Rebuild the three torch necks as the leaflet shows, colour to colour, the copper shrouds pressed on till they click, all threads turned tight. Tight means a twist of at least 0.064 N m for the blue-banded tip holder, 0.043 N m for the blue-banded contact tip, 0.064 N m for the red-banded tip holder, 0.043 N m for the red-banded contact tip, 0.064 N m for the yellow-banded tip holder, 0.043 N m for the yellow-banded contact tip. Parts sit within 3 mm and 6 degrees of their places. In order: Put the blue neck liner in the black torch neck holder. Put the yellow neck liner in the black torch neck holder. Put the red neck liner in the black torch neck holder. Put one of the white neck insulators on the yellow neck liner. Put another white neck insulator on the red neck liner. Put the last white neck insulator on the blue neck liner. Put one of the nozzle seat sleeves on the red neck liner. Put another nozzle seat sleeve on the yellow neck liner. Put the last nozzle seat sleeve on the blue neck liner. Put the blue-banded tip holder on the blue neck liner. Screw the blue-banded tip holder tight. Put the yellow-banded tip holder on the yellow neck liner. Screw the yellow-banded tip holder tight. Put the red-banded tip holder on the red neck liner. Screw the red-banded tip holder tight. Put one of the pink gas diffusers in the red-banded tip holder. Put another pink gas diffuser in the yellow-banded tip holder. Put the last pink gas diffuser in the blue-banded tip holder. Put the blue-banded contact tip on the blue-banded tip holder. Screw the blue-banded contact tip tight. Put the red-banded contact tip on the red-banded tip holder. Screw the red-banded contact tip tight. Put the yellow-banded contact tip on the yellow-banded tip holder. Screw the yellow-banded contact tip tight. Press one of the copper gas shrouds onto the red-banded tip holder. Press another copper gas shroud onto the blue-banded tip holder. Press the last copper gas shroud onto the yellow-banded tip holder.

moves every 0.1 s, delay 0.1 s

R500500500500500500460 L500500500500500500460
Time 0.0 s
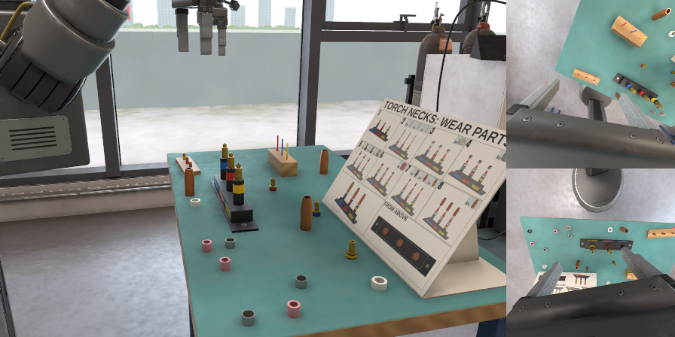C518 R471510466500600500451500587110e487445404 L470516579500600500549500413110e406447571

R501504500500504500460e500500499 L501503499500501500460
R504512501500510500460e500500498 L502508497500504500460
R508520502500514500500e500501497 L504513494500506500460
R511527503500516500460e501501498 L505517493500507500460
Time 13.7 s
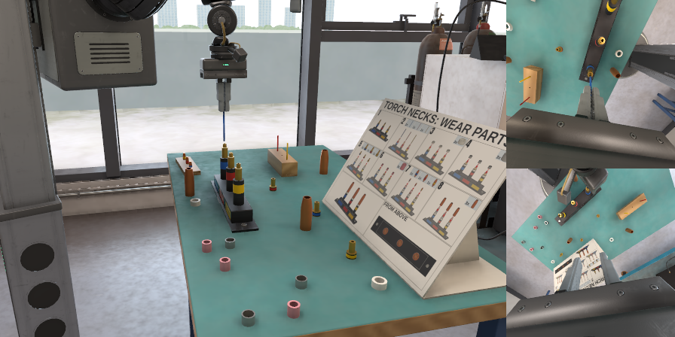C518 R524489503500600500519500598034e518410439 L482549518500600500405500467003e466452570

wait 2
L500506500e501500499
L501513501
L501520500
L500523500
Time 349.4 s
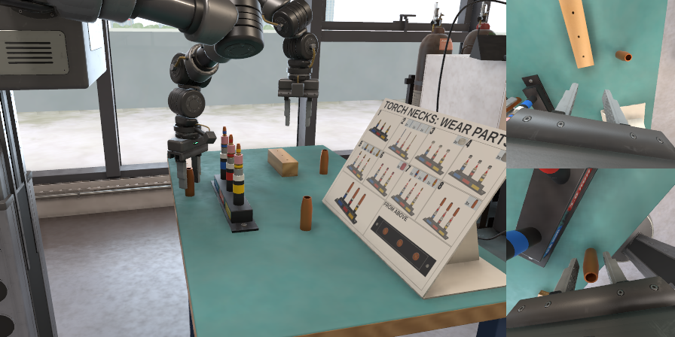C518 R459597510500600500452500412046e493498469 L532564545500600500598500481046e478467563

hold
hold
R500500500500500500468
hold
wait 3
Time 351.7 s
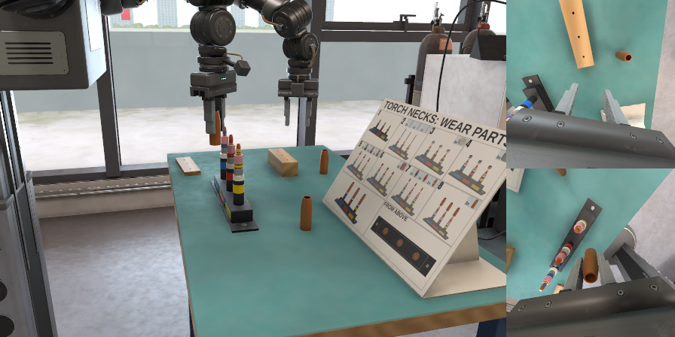C518 R482550473500600500452500412025e508454425 L532564545500600500598500481046e478467563

R520481468
R515486477
R509491485
R506495492
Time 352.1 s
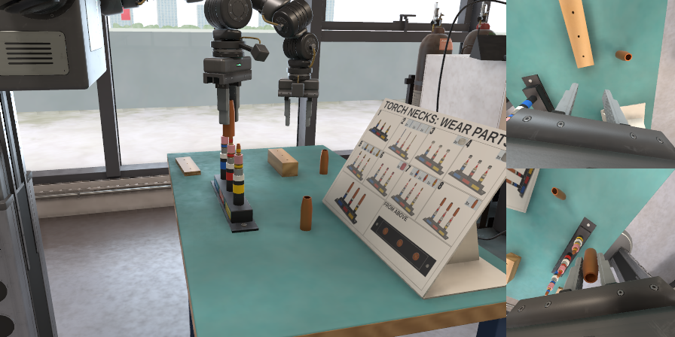C518 R489544463500600500452500412025e508450411 L532564545500600500598500481046e478467563

hold
hold
hold
R499499500 B501500499
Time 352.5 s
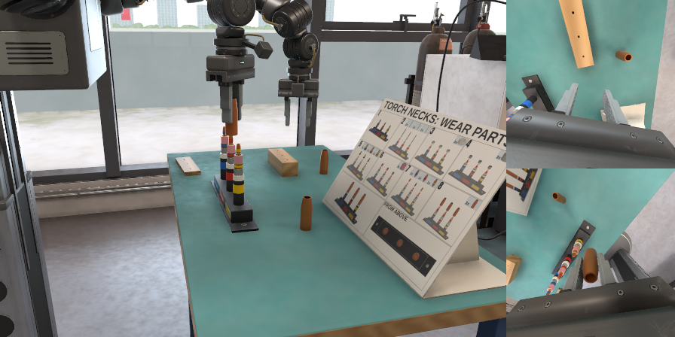C518 R490544462500600500452500412025e508450409 L532564545500600500598500481046e478467563

B505500489
B512500471
R502501498500501500500 B518499457
L503501496 B521499455
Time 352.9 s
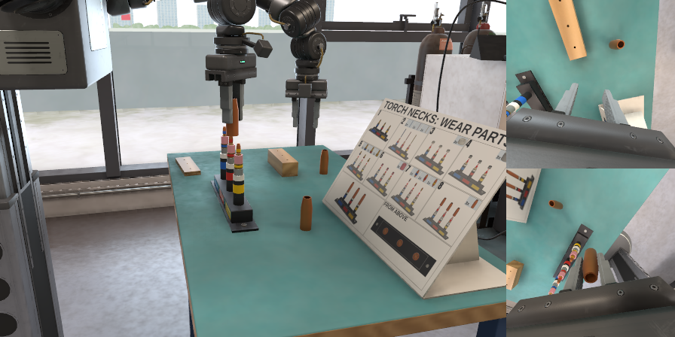C518 R492543454500600500444500417025e506450400 L542563533501600499596499472046e490467556

L502501497 B519500461
B513500476
R496497504
L495498505
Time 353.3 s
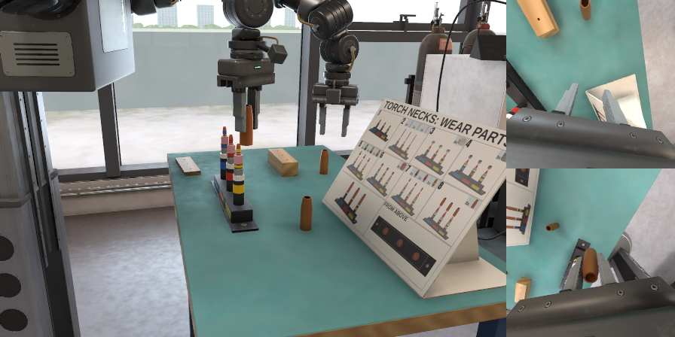C518 R497544446499600500437500422025e506450391 L554564520500600500594500465046e502467547

hold
hold
hold
hold
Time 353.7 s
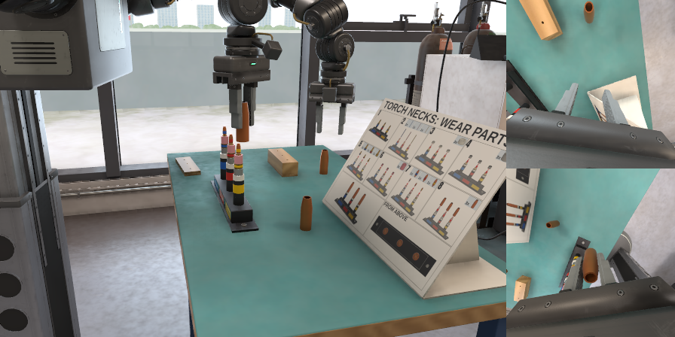C518 R496543446500600500437500422025e506450392 L552564521500600500594500465046e502467548

hold
hold
hold
hold
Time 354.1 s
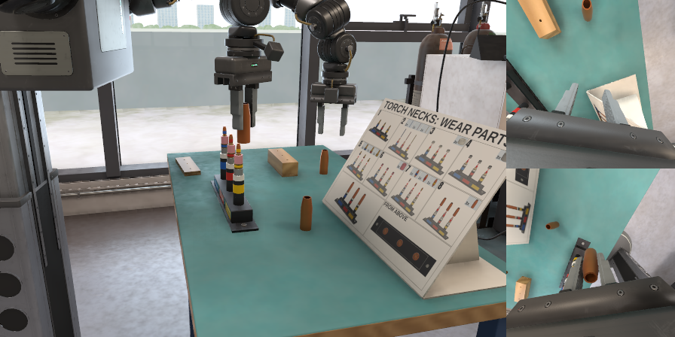C518 R496543446500600500437500422025e505450391 L552564521500600500594499465046e502467548

L501500499
R500500502 L501500501500498500500
R498498510 L500501509500493500500
R495496522 L500502519500487500500
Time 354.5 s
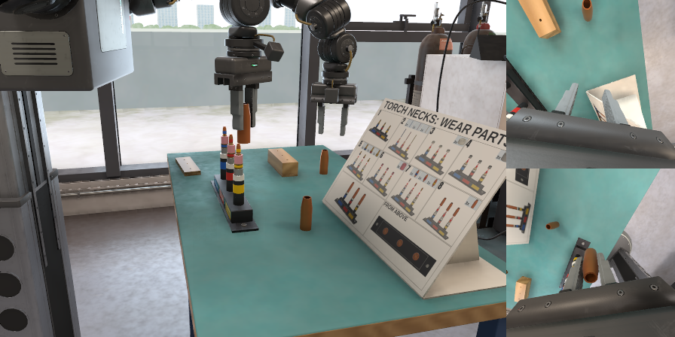C518 R496543447500600500437500422025e506450393 L553564521500600500595500468046e502467549

R493493537 L502504531500484500500
R492492549 L503505539500484500500
R491491555 L504506543500484500500
R490492558e497493557 L503508543500484500500e496512526
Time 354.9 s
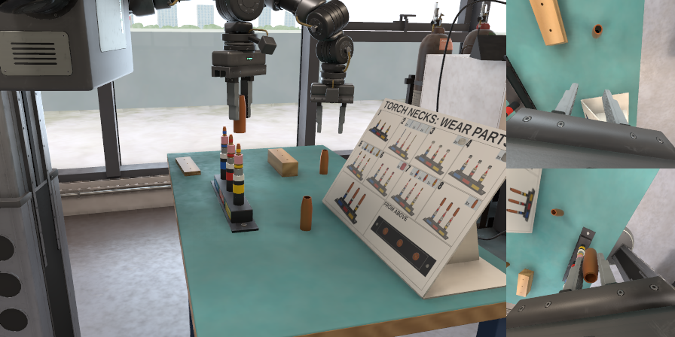C518 R493541464500600499437499422025e507448410 L554566535500600500599500489046e501469557

R489496559e494496559 L503511542500484500500e497517524
R489501558e493502557 L503515540500484500500
R490508553e493509552 L503520537500484500500
R492514545e493513545 L502525532500484500500
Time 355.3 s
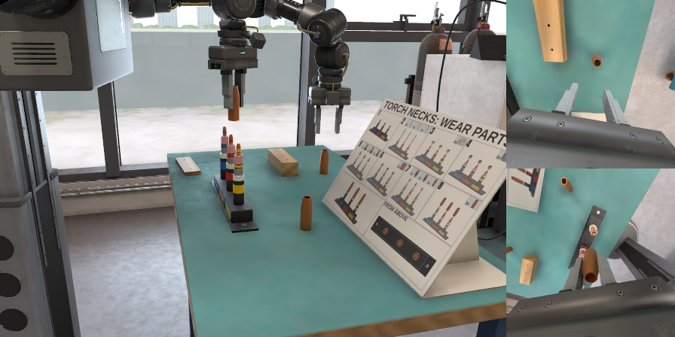C518 R489541487500600499437499422025e504448433 L555571551500600500599500512046e500476565

R495519531e496516532 L502526522500485500500
R497521518e499517520 L501524514501487500500
R499518507e501513509 L501517505501492500500
R500512501 L500510500
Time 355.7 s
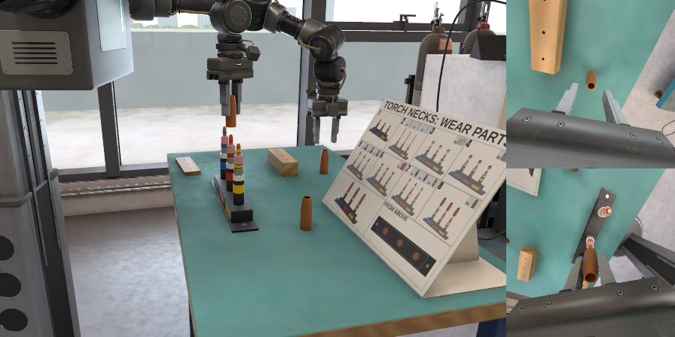C518 R487549496500600499437499422025e503454443 L555581558500600500596500528046e499484566

R500505499 L500504499
hold
hold
hold
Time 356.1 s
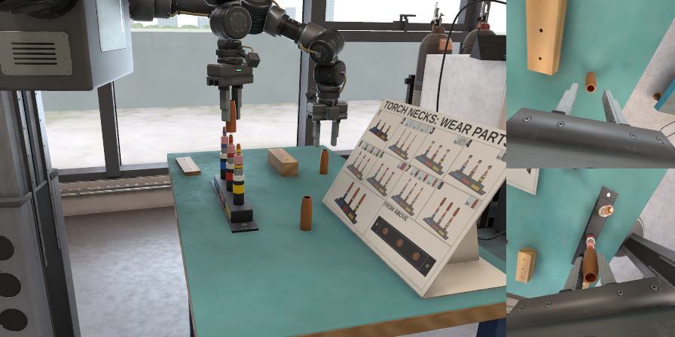C518 R487550496500600500437500422025e503455443 L555582558500600500596500529046e499485565

hold
hold
hold
hold
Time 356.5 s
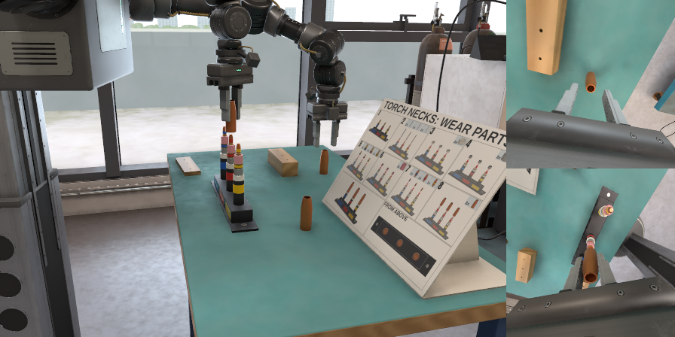C518 R487550496500600500437500422025e503455443 L555582558500600500596500529046e499485565

R500507500
R500514500
R500521499
R500524499
R500525500
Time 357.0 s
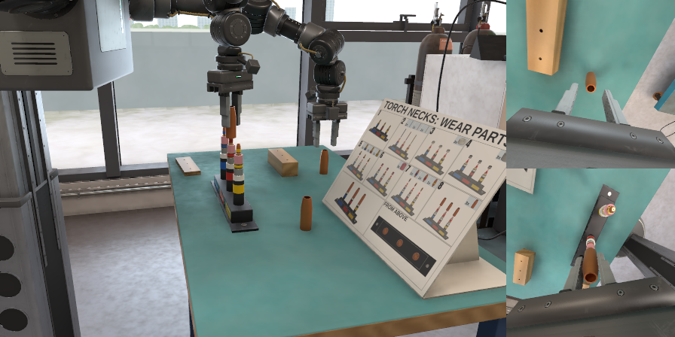C518 R487556496500600499437499422025e504461444 L555582558500600500596500529046e499485565

R500523500
R499519500
R499514500501499500500
R500509500501492500500
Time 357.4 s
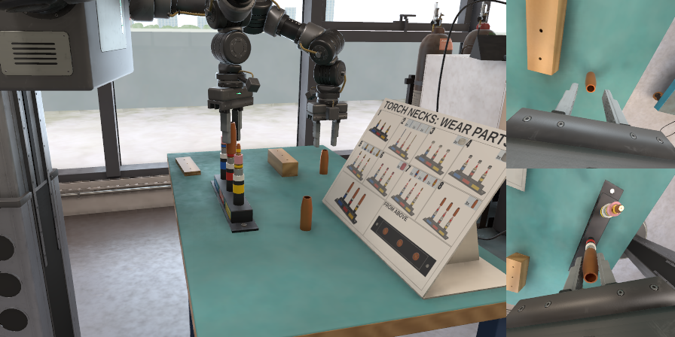C518 R487565496500600500437500422025e505467445 L555582558500600500596500529046e499485565

R500505499500484500500
R500502500500473500500
R500501500500465500500e497490504
R500500500500460500500
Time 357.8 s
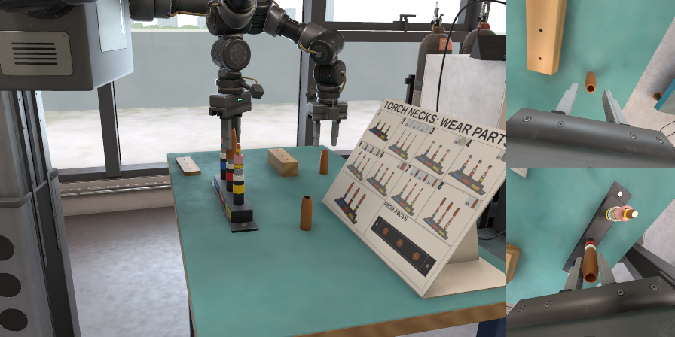C518 R487567496499600500460500409025e504466446 L555582558500600500596500529046e499485565

R499499500500462500500
R499499500500475500500
hold
R500499500500498500500
